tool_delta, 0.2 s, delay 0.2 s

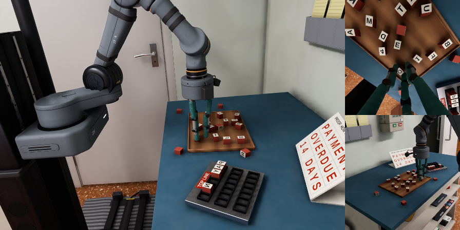R 56 393 734, 0 100 0, 99 0 -11, 26. Base. Camera 424, -4 39 92, 100 9 0

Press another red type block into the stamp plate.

R496503472500501497474 B500500500
